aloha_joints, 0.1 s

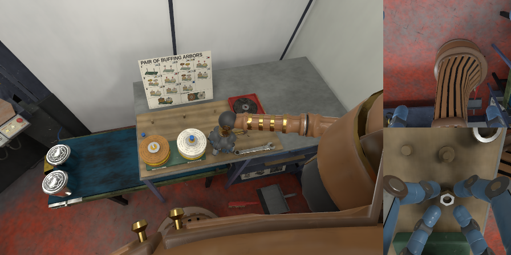R joints 74 59 -130 111 -136 71 107, 448 -287 41, 0 0 -100, -64 77 0, 33, tips 0 -26 179, 26 0 179, 0 26 179, -27 0 179. L joints 43 72 94 128 107 98 -135, -32 668 359, 0 0 -100, 82 58 0, 195, tips 0 110 179, 110 0 179, 0 -110 179, -110 0 179. Torso joints 641. Base. Head -17 60. Camera 98 -18 989, 47 -15 -87, -29 -96 0
[0.748, 1.256, 1.643, 2.236, 1.864, 1.708, -2.361, 1.00, 0.000, 0.110, 0.179, 0.110, 0.000, 0.179, 0.000, -0.110, 0.179, -0.110, 0.000, 0.179, 1.296, 1.032, -2.265, 1.941, -2.370, 1.239, 1.867, 0.17, 0.000, -0.026, 0.179, 0.026, 0.000, 0.179, 0.000, 0.026, 0.179, -0.027, 0.000, 0.179, 0.641, 0.000, 0.000, 0.000, -0.298, 1.050]

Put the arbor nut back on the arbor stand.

[0.748, 1.256, 1.644, 2.236, 1.864, 1.708, -2.361, 1.00, 0.000, 0.110, 0.179, 0.110, 0.000, 0.179, 0.000, -0.110, 0.179, -0.110, 0.000, 0.179, 1.297, 1.027, -2.270, 1.933, -2.378, 1.231, 1.866, 0.17, 0.000, -0.027, 0.179, 0.026, 0.000, 0.179, 0.000, 0.027, 0.179, -0.027, 0.000, 0.179, 0.641, 0.000, 0.000, 0.000, -0.298, 1.050]
